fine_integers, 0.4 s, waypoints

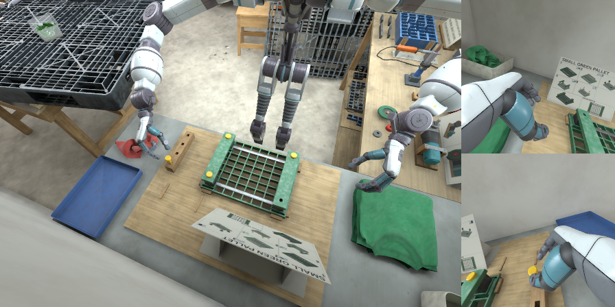R 670 -387 914, 19 72 -67, 96 -26 -1, 23, tips 21 28 153, 22 88 155, 8 54 93. L 544 414 992, 32 -63 -71, -89 -46 1, 60, tips 21 -18 153, 30 -98 155, 6 -99 155. Base. Camera 1027 136 1726, -48 -23 -85, -37 93 -5
66996,-38671,91448,-19790,-15068,-8752,2336,2133,2767,15338,2241,8836,15502,848,5450,9276,54370,41376,99204,22097,-13338,9103,6023,2124,-1769,15346,3041,-9796,15489,618,-9867,15478,0,0,0

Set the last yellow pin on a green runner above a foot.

67647,-36378,88701,-19853,-15081,-8747,2266,2189,2827,15313,2233,8803,15501,844,5461,9299,54351,41417,99177,22096,-13338,9105,6078,2123,-1747,15348,3037,-9722,15491,621,-9873,15474,3,-7,-1
